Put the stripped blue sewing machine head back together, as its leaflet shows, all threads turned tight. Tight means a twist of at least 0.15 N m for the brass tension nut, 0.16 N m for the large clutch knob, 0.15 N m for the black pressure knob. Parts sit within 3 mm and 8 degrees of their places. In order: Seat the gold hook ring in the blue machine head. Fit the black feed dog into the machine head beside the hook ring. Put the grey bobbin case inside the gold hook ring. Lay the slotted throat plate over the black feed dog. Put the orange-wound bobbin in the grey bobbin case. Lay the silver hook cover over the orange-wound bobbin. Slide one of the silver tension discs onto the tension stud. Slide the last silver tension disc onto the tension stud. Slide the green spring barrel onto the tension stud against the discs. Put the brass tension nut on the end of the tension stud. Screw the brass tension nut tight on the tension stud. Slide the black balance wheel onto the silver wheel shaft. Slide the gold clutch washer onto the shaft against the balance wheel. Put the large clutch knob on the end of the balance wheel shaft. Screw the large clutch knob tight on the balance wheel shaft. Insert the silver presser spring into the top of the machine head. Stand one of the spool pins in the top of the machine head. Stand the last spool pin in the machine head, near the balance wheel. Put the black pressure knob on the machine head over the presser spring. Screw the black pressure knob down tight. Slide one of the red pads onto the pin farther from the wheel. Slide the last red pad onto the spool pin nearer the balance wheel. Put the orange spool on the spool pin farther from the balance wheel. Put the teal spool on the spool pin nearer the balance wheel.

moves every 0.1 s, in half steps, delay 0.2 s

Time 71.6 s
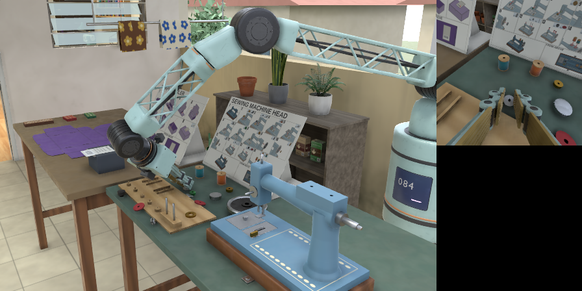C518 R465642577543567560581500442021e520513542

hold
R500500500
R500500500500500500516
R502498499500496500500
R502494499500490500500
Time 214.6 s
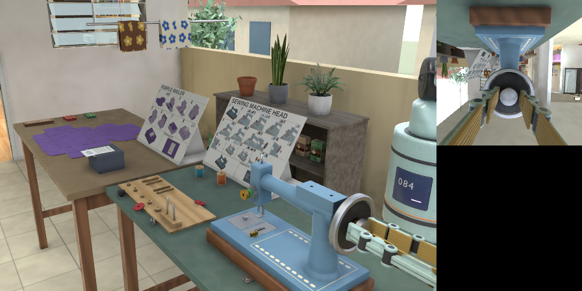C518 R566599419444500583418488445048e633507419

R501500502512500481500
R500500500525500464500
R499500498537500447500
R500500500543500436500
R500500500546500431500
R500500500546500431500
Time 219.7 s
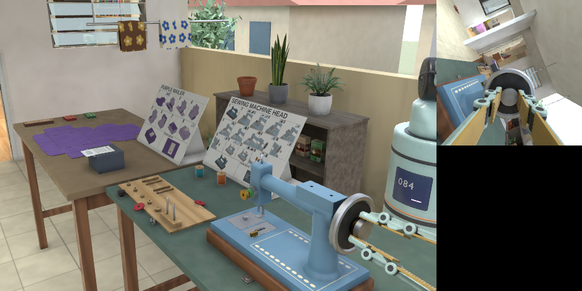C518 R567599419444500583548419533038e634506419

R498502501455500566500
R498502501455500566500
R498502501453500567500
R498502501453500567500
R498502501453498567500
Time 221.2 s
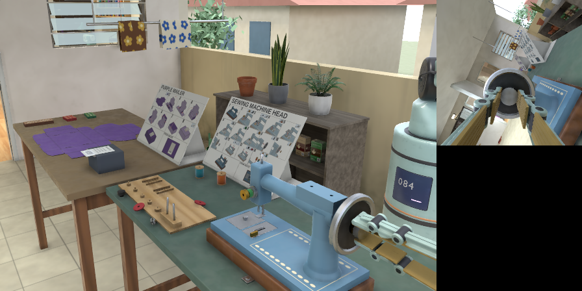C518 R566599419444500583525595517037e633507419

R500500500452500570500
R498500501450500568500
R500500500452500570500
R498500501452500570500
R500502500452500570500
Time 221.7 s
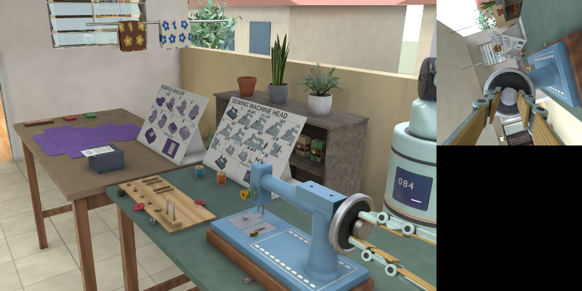C518 R566599419444499583459587473039e633507419

R500502500452500570500
R499500498453502571500
R499500498457500564500
R497500499466502550500
R497500499479502531500
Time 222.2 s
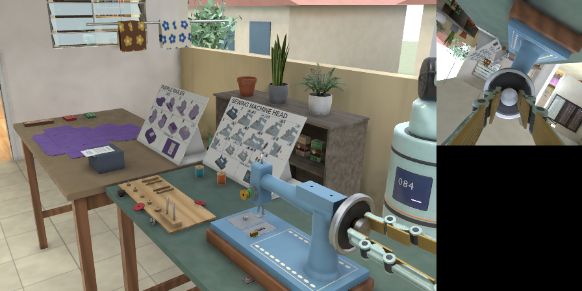C518 R567599419443500582421529446039e634506419

R497502499490500514500
R500502500
hold
hold
R499502498491500511500
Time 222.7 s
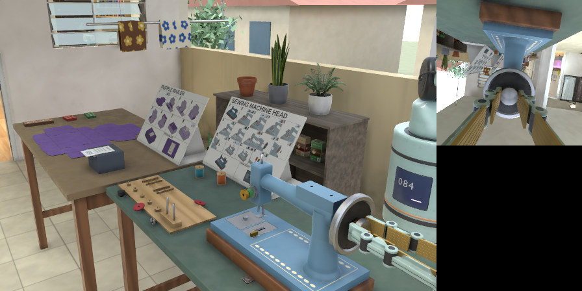C518 R566599419444500583417500444038e633506419

R499502498486500520500
R497502499489498517500
hold
hold
R499500498499500503510
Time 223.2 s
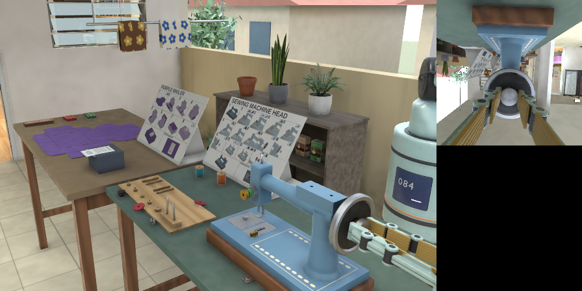C518 R566599419444500583417490445039e633507419

hold
hold
hold
hold
R507500491
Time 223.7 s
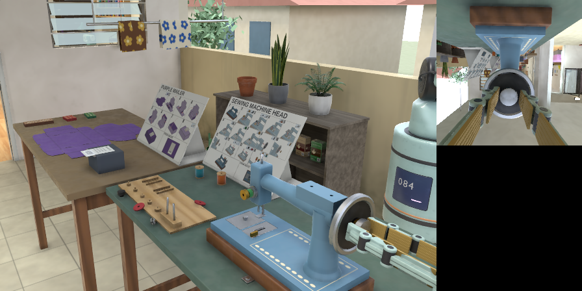C518 R566600419444500583418488445049e633507419

R516500478
R528500459497498499500
R536496445494498496500
R539480436478500484500
R534464433462500475500
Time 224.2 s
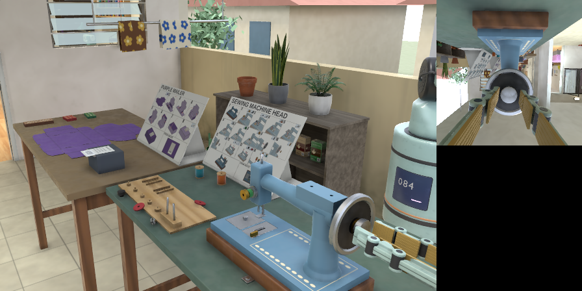C518 R569600414444500583418488444049e636509418

R512442460456504471500
R487438488457508468500
R466434512459512468500
R455432528458514470500
R444434539459516472500
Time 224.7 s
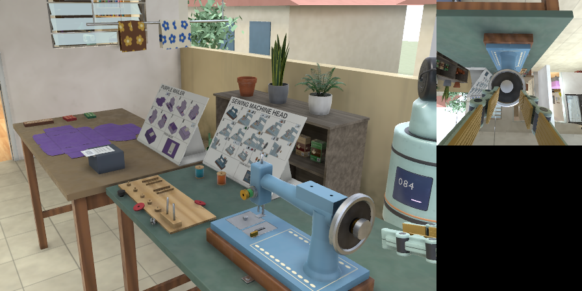C518 R575590402449534579414490449049e640487425

R432436553459518472500
R422440563457520475500
R416446574456522477500
R412454577457522481500
R410466578461522484500
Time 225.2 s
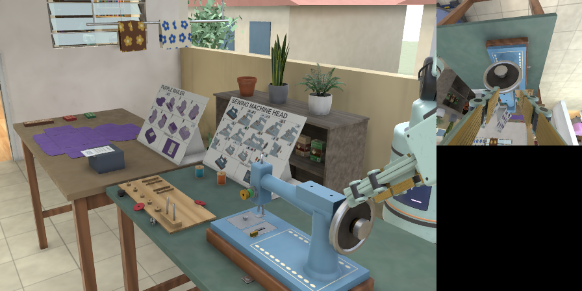C518 R559573413472570566407496465049e624454451

R411474580461524486500
R410482582463524490500
R411490584466524493500
R410498582466524495500
R410506582469524496500
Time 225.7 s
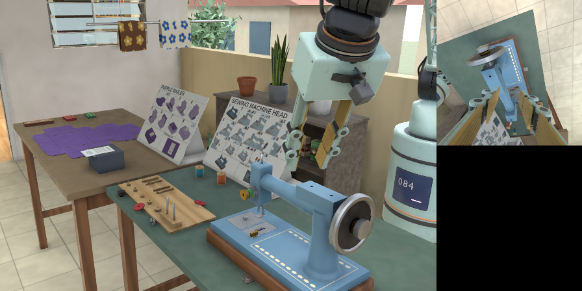C518 R536565434494591541401500486049e606434482

R409512585470524500500
R411520584471524502500
R412526583473524503500
R412532583476524504500
R415538578477524506500
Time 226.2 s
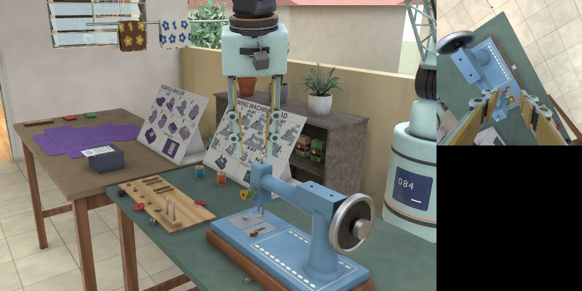C518 R514566454504599517400503506049e592428507

R417544578479522507500
R419550579482522508500
R420558574482524508500
R422564574484524508500
R424566573484522510500
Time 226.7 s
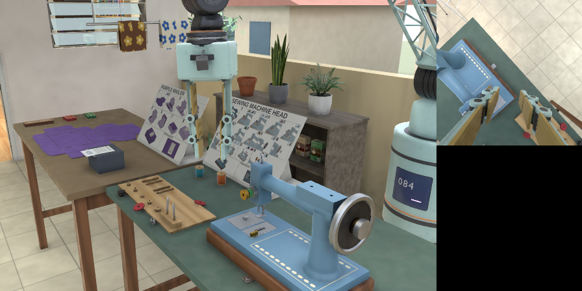C518 R489577477503600493404504529049e578430525

R426572568486522509500
R430576567489522510500
R431584564491522510500
R434586561491522511500
R436590558491522511500
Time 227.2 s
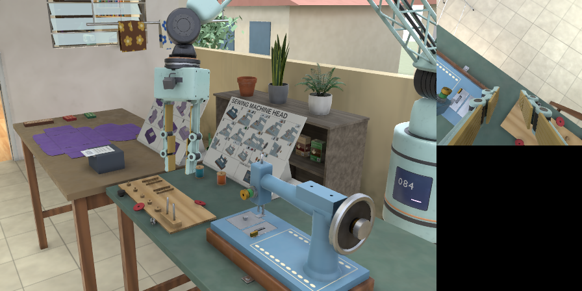C518 R469595496495598480412505548049e563440538

R441594556493520511500
R446596551496520512500
R453596542498518511500
R464586531499516511500
R474574522499514509500
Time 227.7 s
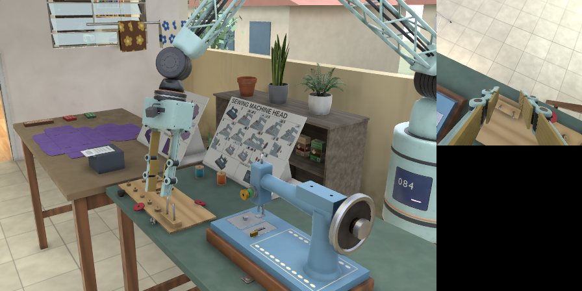C518 R452618512485595474422504563049e548454548

R487552511501510508500
R495534504502506506500
R501520497501504504500
hold
hold
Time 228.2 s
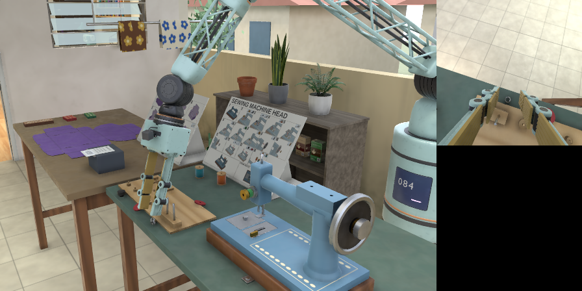C518 R445634518477594475429502571049e540465550

hold
hold
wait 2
R499502498
hold
hold
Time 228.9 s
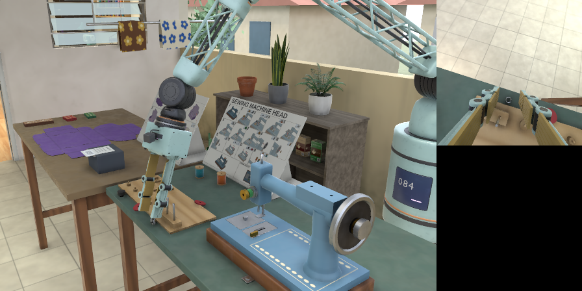C518 R446636517476594476430500572049e540465549

hold
R498512501500500500474
R496524499
R497530499
R500522500
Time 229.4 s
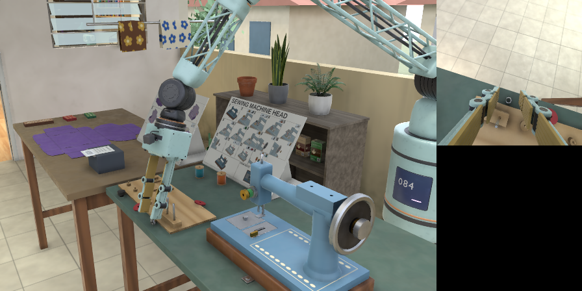C518 R445637517476594476430500572044e540466549

R501512502501500502500
hold
hold
hold
R500500500500500500487
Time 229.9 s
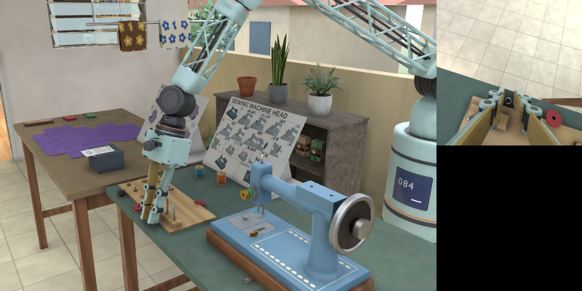C518 R445641517475594476430500572023e538469549

hold
hold
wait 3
R500498500500500500495
R500488500
R502472499
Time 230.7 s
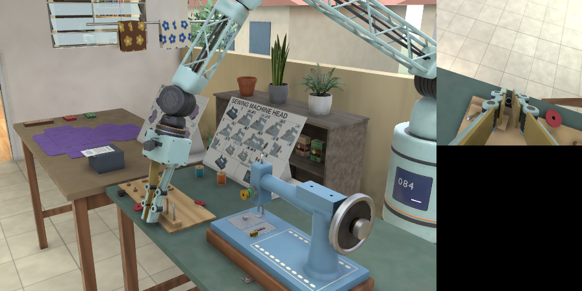C518 R445641517475594476430500572014e538469548

R504446499502494499500
R509422495501488497500
R525404487503482497500
R544398480503476497500
R560398473503474497500
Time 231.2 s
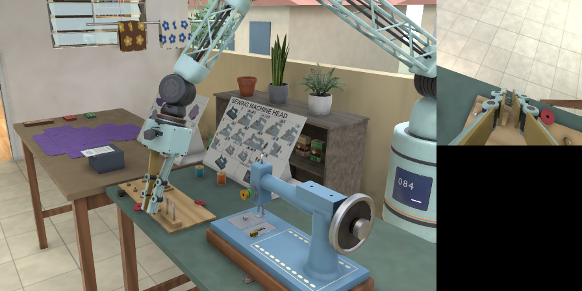C518 R446633517475594476428499570014e542462549

R569402468502472495500
R572408464502472493500
R577412465502472493500
R581416465502472493500
R582418461500472494500
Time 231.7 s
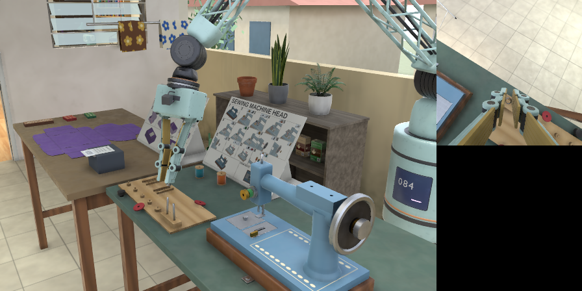C518 R461605510481595474414497551014e559441548

R584420460500472494500
R586422462500470494500
R589426458500470494500
R591428458498470494500
R595434456498470494500
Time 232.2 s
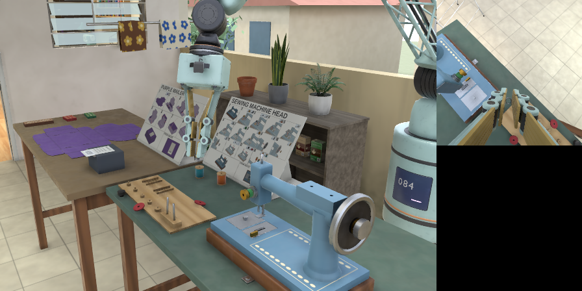C518 R481585502489595472405498531014e578425546

R597438456498468494500
R599448455498464494500
R597460456495462493500
R584486460494462494500
R569512468494464494500
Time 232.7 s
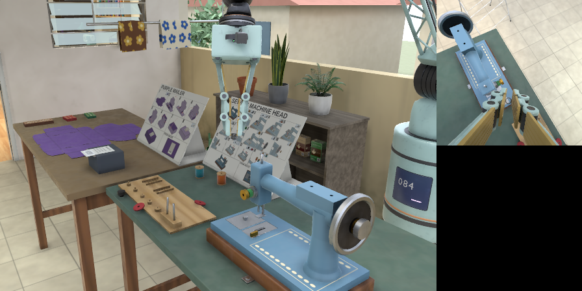C518 R508566490498595470400498501014e597412544

R540532480494474496500
R518538492496486495500
R504534499
R500526500
R500512500
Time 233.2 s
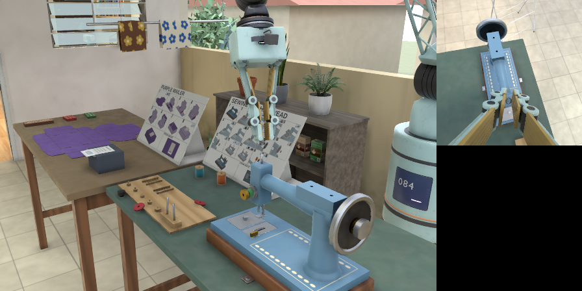C518 R522569483508594467403500476014e599412541

R502504499501500502500
hold
R500500500
hold
hold
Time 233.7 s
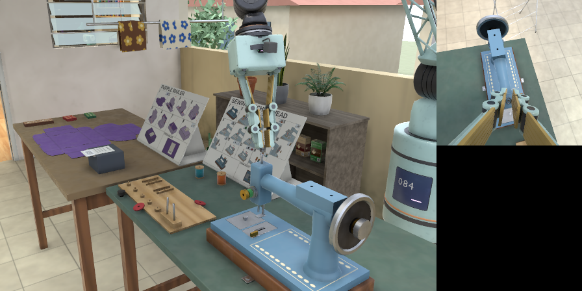C518 R523572483509594467403500475014e597413541

R497502499
R497506499
R497512499
R499514498
R500510500
hold
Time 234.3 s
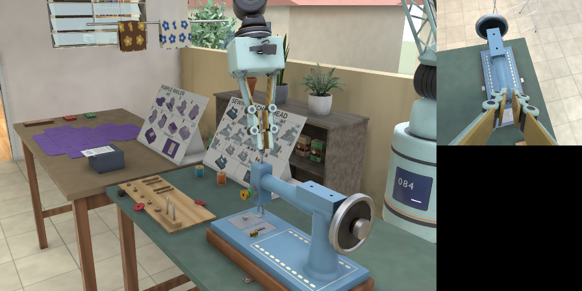C518 R522573483509594467403500475014e596414540

hold
R500506500
R500512500
R500518500
R500520500
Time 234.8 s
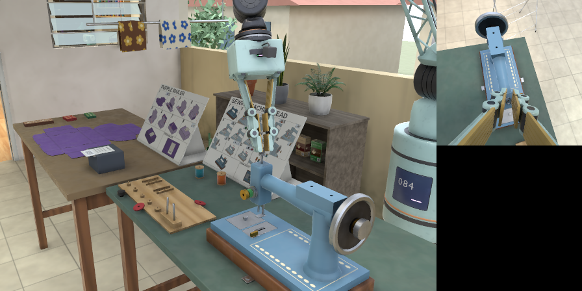C518 R522575483509594467403500475014e595414540

R500518500
R500514500
R500508500
hold
hold
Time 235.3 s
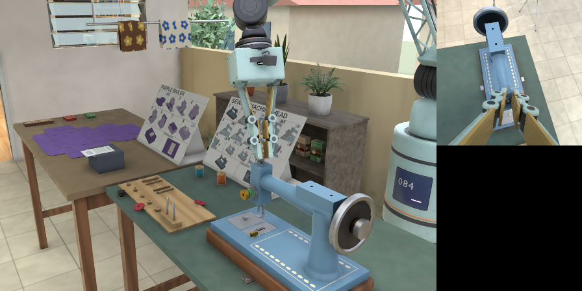C518 R522580483508594467403500475014e593416539

R500502500500500500510
hold
hold
hold
hold
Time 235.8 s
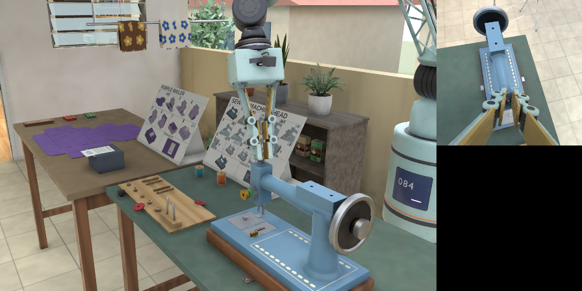C518 R522580483509594467403500475015e592416539

hold
R500492500
R500480500
R500460500
R498440501
R477436514504502501500
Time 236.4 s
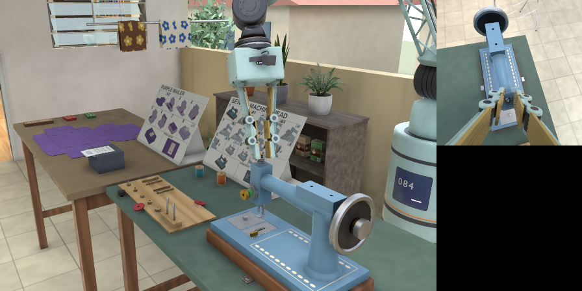C518 R522579483509594467403500475024e593416539

R442452535513506502500
R412484552517508500500
R400520558515506501500
R397546563513506502500
R400560560514506504500
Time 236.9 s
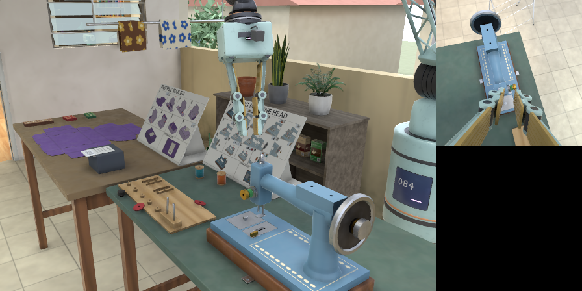C518 R512566489506596473402501479024e596414542

R406566558514508504500
R409570555513506506500
R412576556513506506500
R413580554513506506500
R416586550513506506500
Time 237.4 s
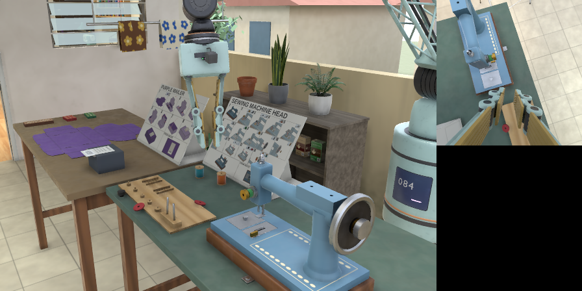C518 R487580504506598483401503484024e575428543

R420588549513506508500
R427592546513506508500
R436596541511506509500
R448590533511506509500
R462578524509504507500
